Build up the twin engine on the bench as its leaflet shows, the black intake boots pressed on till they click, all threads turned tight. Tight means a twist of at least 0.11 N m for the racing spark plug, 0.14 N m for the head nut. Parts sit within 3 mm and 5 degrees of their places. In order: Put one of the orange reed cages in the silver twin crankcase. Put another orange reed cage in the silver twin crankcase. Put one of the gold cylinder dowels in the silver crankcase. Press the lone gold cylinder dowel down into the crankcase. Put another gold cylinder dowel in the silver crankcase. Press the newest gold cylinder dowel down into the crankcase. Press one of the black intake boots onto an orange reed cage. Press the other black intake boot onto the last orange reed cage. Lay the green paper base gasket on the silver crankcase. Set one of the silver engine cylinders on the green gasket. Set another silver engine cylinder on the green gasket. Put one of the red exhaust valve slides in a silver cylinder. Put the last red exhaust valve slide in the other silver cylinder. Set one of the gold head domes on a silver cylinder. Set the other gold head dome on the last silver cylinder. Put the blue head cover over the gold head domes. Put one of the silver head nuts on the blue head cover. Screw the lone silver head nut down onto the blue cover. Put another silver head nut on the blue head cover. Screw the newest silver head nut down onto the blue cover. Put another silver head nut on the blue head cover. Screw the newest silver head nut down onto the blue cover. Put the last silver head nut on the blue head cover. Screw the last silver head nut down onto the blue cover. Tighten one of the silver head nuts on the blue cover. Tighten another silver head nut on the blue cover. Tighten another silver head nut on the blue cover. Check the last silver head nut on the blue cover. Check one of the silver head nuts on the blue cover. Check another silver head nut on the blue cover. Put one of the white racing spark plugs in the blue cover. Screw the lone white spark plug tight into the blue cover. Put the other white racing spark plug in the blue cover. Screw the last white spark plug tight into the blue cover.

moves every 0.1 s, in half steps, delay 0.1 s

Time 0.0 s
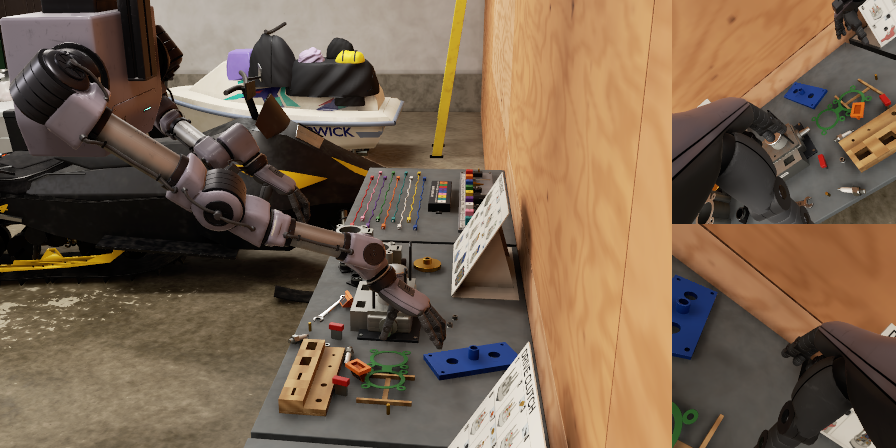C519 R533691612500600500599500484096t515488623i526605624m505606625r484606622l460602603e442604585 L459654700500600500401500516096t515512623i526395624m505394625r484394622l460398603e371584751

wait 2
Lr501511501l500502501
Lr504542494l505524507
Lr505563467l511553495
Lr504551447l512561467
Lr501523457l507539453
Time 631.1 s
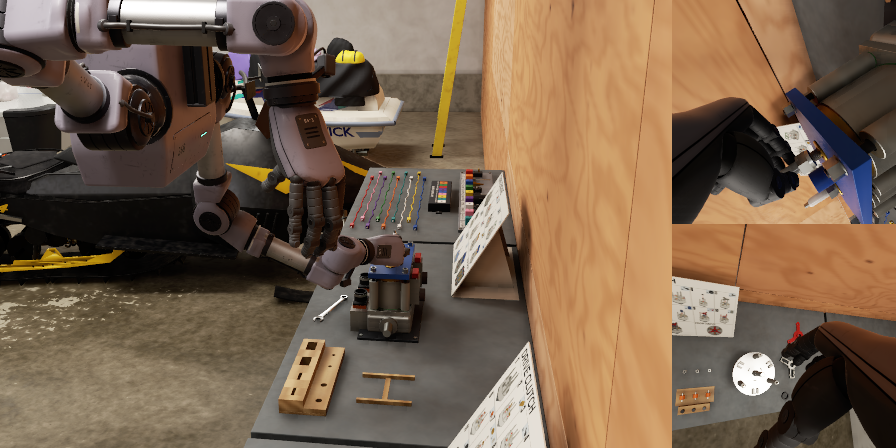C519 R484574473464589529561546436096t515488623i526605624m505606625r484606622l460602603e405516468 L530682713517520597402490519007t515465624i521443626m505443625r488457556l472460551e424640677

L496506496515500489500
L493506492519500487500
L495504492517500487500
L498506494509500491500
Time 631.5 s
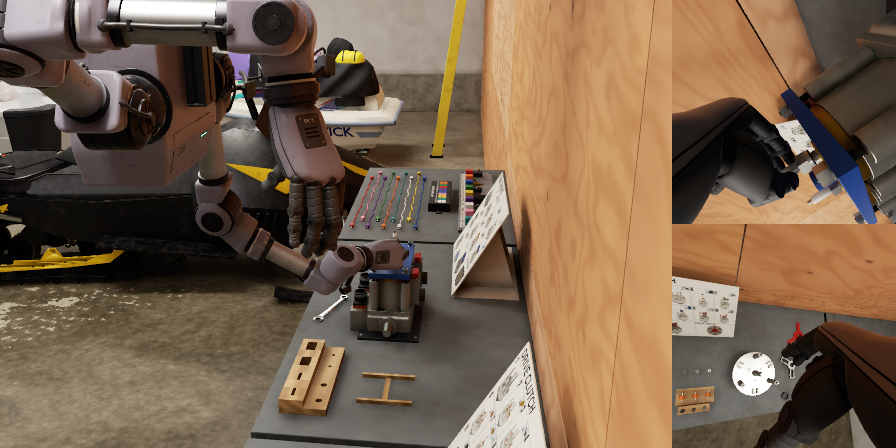C519 R484574473464589529561546436096t515488623i526605624m505606625r484606622l460602603e405516468 L529683713517509598402495518007t515465624i521443626m505443625r488457556l472460551e425640677

L500508498
L500504500
hold
hold
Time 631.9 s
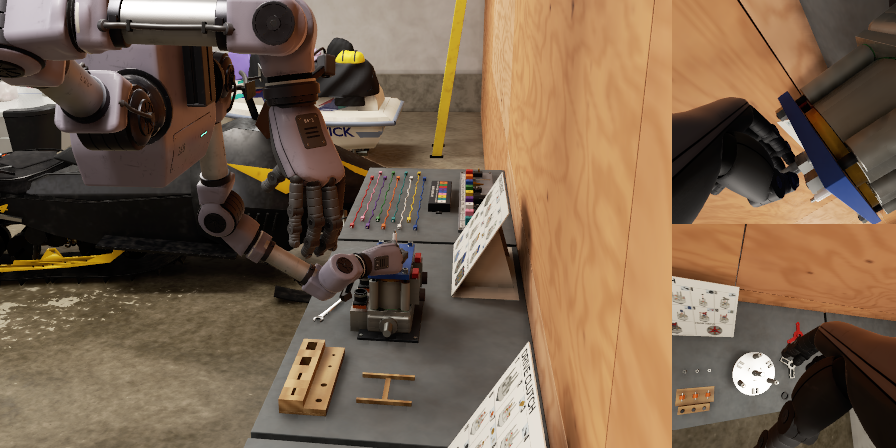C519 R484574473464589529561546436096t515488623i526605624m505606625r484606622l460602603e405516468 L529684712518504598402498518007t515465624i521443626m505443625r488457556l472460551e427640676

Lt502490497i500506498m500503499
Lt501497499i500502499m500501499
Lt500501500i500499500m500499500
hold
Li500499500m500499500
Lt500501500i500499500m500499500
Lt500503500i500497500m500497500
Lt500507500i501491500m500493500r500501503l500501502
Lt500510500i501489500m500490500r500502506l500501504
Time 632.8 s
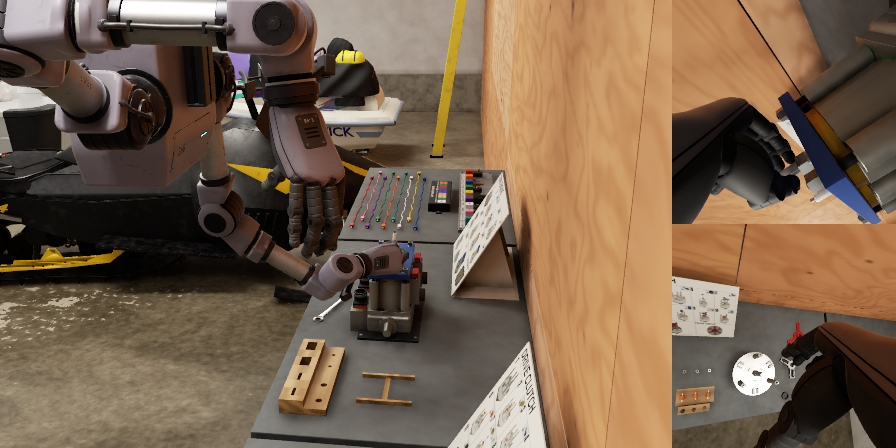C519 R484574473464589529561546436096t515488623i526605624m505606625r484606622l460602603e405516468 L529684712518505598402498518014t515469624i522440626m505440625r488457556l472460551e427640676

Lt500507500r500503507l500501504
Lt500503500m500495500r500501506l500501505
Lr500500504l500501504
Lr500500503l500501504
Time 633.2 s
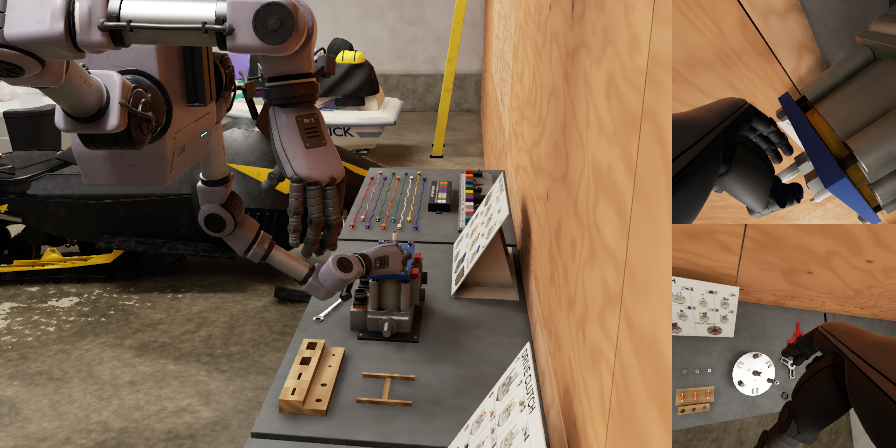C519 R484574473464589529561546436096t515488623i526605624m505606625r484606622l460602603e405516468 L529684712518505598402498518031t515476624i523430626m505431625r489460564l473461557e427640676

hold
hold
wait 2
L500498500490500501500
L500494502480500504500
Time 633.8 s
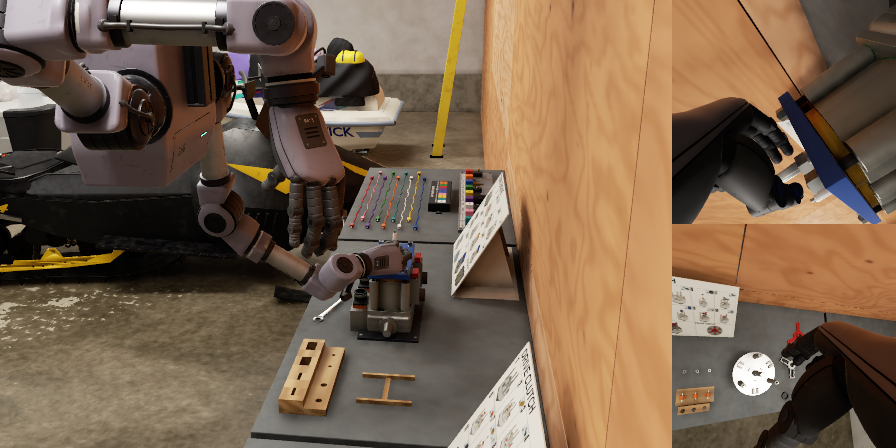C519 R484574473464589529561546436096t515488623i526605624m505606625r484606622l460602603e405516468 L529684712518505598402498518031t515476624i523430626m505430625r489460566l473462560e427640676

L498492502470500506500
L500490502464500507500
L500490504456500507500
L500490506448498508500
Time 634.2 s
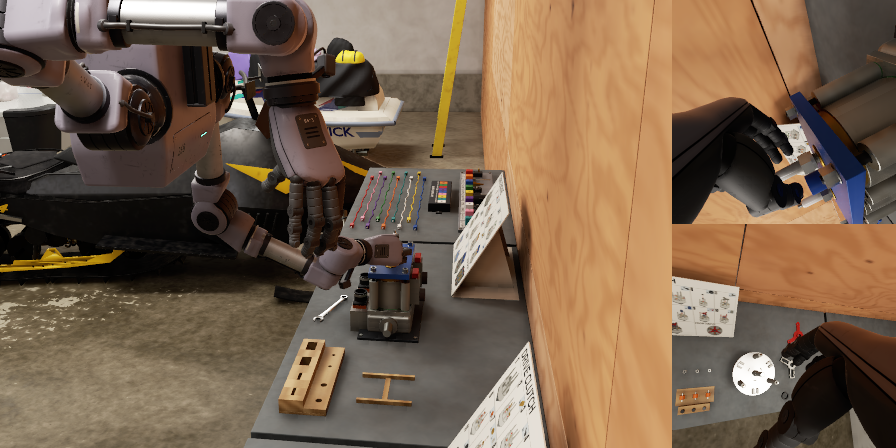C519 R484574473464589529561546436096t515488623i526605624m505606625r484606622l460602603e405516468 L529683712517529594402498518031t515476624i523430626m505430625r489460566l473462560e422640678

L501488508440498509500
L501490508436500509500
L501492508433500511500
L501492510433500513500
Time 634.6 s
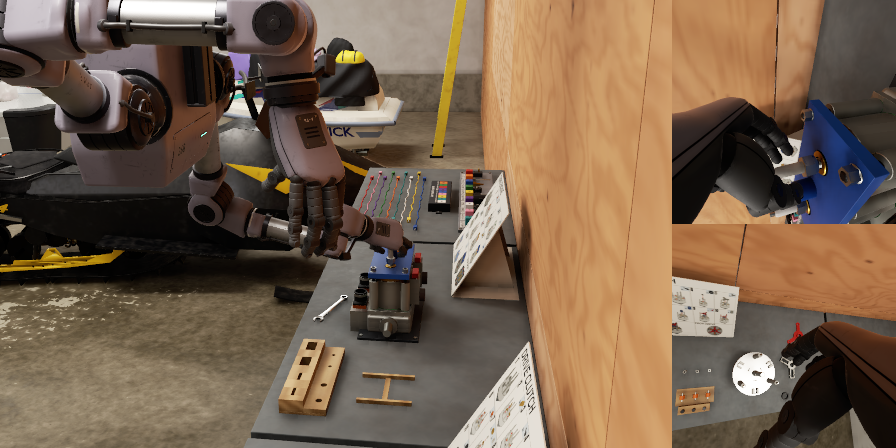C519 R484574473464589529561546436096t515488623i526605624m505606625r484606622l460602603e405516468 L529682713514567573402500519031t515476624i523430626m505430625r489460566l473462560e420637686

L503492510433500513500
L501494510431498513500
L501496510433498511500
L501498508441498511500
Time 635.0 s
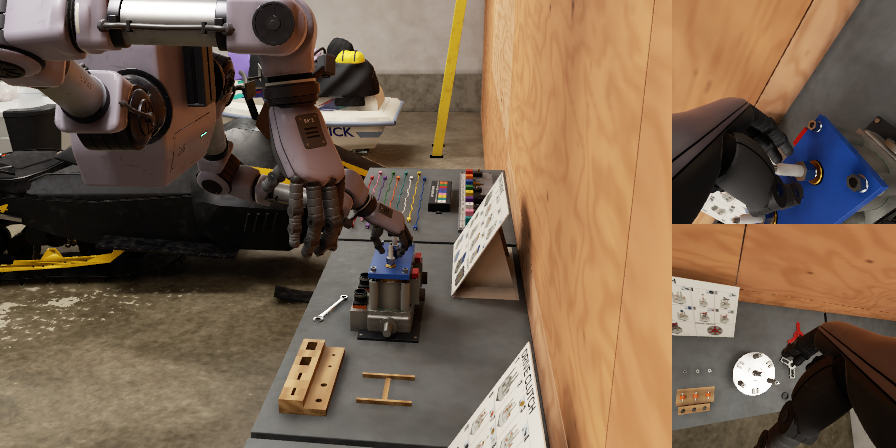C519 R484574473464589529561546436096t515488623i526605624m505606625r484606622l460602603e405516468 L529682714506594532402500519031t515476624i523430626m505430625r489460566l473462560e422625707

L501498508453498510500
L500500506464498507500
L500500504478498504500
L500500502
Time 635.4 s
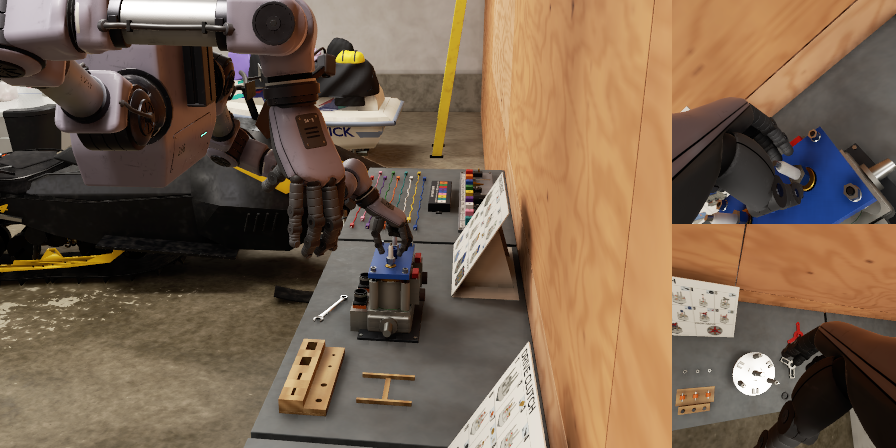C519 R484574473464589529561546436096t515488623i526605624m505606625r484606622l460602603e405516468 L529681714500600501402500518031t515476624i523430626m505430625r489460566l473462560e427610722

L500500500498500500500
hold
hold
hold
L500504500500492500500
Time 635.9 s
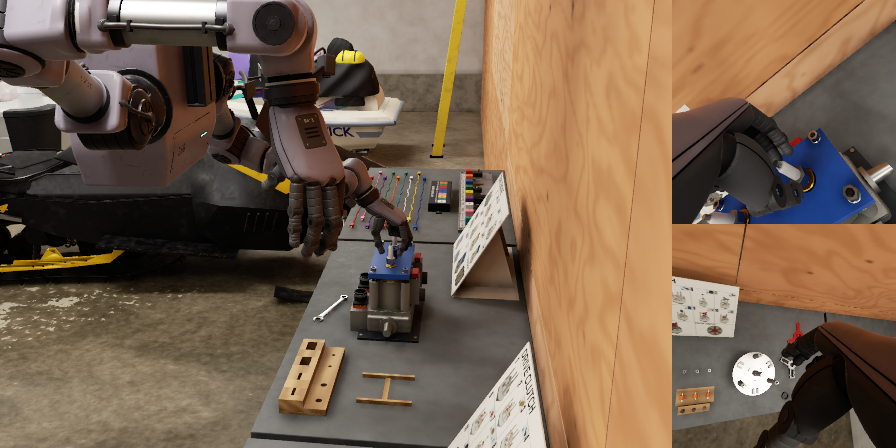C519 R484574473464589529561546436096t515488623i526605624m505606625r484606622l460602603e405516468 L529681714500600500402500518031t515476624i523430626m505430625r489460566l473462560e427610723

L500508500500482500500
L500514500500470500500
L500516500500464500500
L500516498500460500500
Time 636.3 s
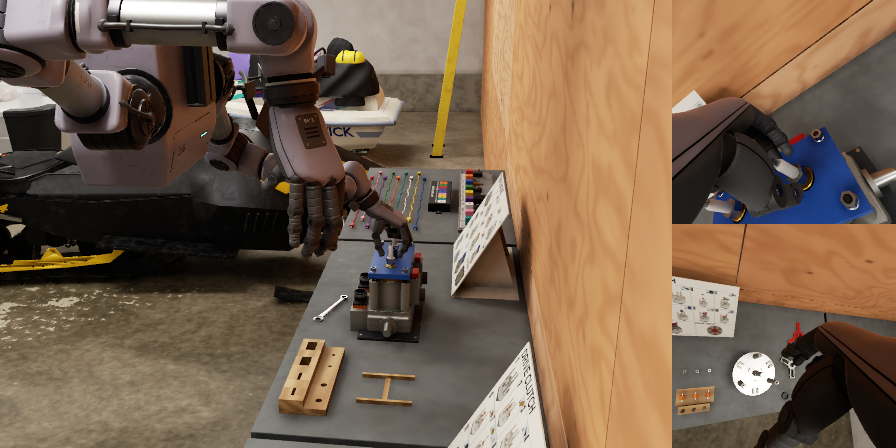C519 R484574473464589529561546436096t515488623i526605624m505606625r484606622l460602603e405516468 L529684714500600499400500499031t515476624i523430626m505430625r489460566l473462560e425615718

L500516500502462500500t500498500i500503499m500501500
L500514500502468500500t500495500i499506499m500504500
L500510500500478500500
L500506500500488500500t500496500i500504500m500504500
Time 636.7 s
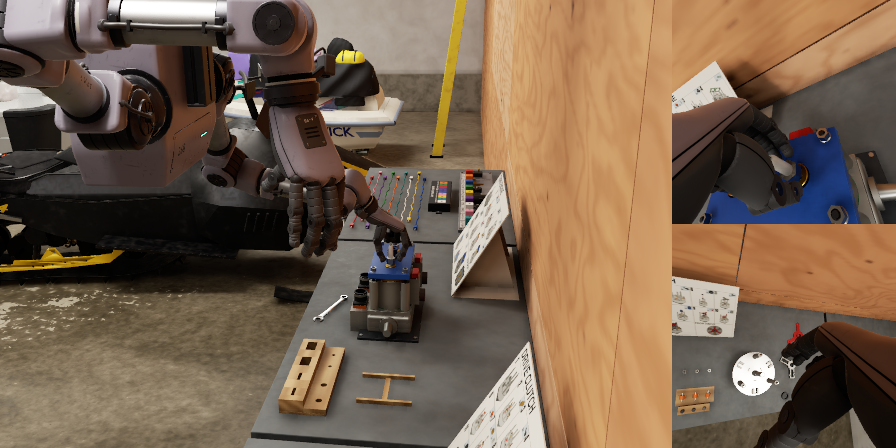C519 R484574473464589529561546436096t515488623i526605624m505606625r484606622l460602603e405516468 L529686714500600500403500477025t515473624i522434625m505433625r489460566l473462560e425621712

L500502500t500496500i500503500m500504500
Lt500496500i500503500m500504500
L500500500500506500500t500496500i500504500m500504500
L500500500500538500500t500501500i500499500m500505500
